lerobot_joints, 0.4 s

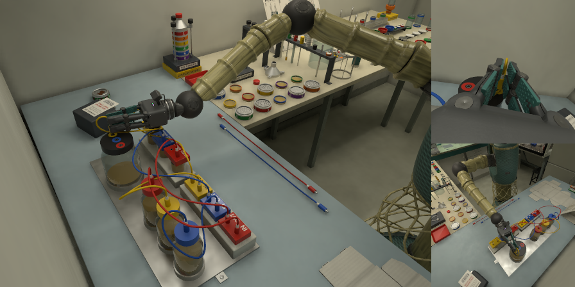R joints 110 30 47 76 -31 29 151, 1121 -165 204, 95 32 1, 32 -95 1, 11. Torso joints 524. Camera 929 621 737, -10 -77 -63, -99 12 1
{"j1.pos": 110.0, "j2.pos": 29.5, "j3.pos": 47.5, "j4.pos": 75.6, "j5.pos": -31.0, "j6.pos": 29.1, "j7.pos": 151.2, "grip.pos": 10, "t1.pos": 524.0}

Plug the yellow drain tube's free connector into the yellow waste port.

{"j1.pos": 107.8, "j2.pos": 29.4, "j3.pos": 48.0, "j4.pos": 74.7, "j5.pos": -32.4, "j6.pos": 29.4, "j7.pos": 151.7, "grip.pos": 0, "t1.pos": 522.8}
